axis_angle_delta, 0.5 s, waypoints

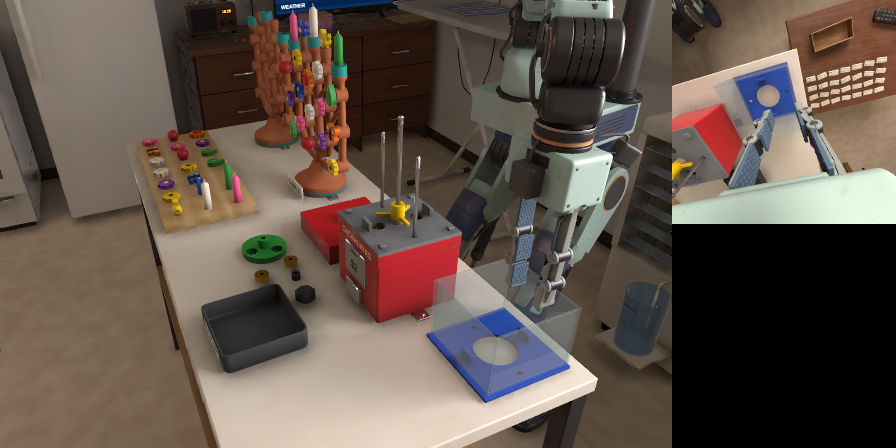R 526 424 155, 5 0 -100, 16 99 1, 38. Base. Camera 1033 771 578, -46 -73 -51, -84 55 -3

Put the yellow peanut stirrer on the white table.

position: -1.1 -10.5 2.7; rotation: -0.16 -0.99 -0.05 10.5
base: 0.0 0.0 0.0
